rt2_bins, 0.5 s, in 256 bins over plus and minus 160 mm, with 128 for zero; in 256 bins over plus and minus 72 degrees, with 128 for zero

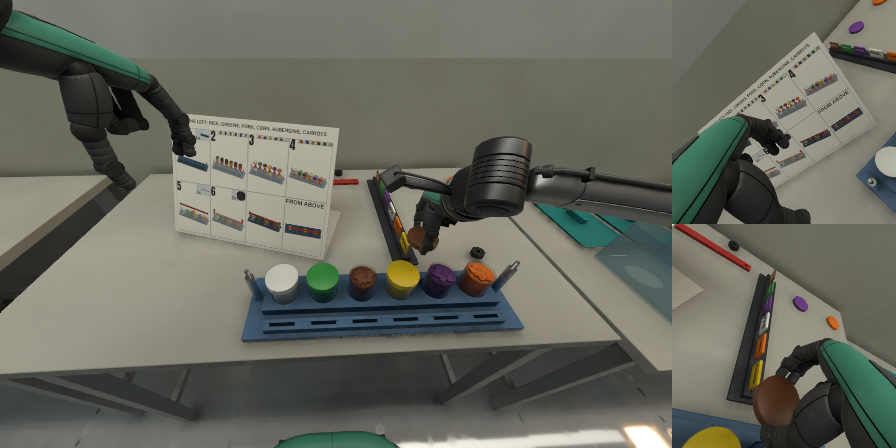R 451 -189 124, 2 0 -100, 97 -26 2, 52, tips 15 12 124, 24 79 125, 7 79 125, -10 42 56, -22 41 51. L 408 200 309, 0 1 -100, -96 27 0, 70, tips 14 -4 124, 23 -89 125, 6 -89 125, -10 -40 66, -21 -39 60. Base. Head -2 34. Camera 150 -4 436, 74 -3 -68, -4 -100 1

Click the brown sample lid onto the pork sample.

0 88 207 127 128 128 108 158 128 128 128 128 128 128 128 128 128 128 128 128 128 128 128 128 128 128 128 128 128 68 128 128 128 128 128 128 128 128 128 128 128 128 128 128 128 128 128 128 128 128
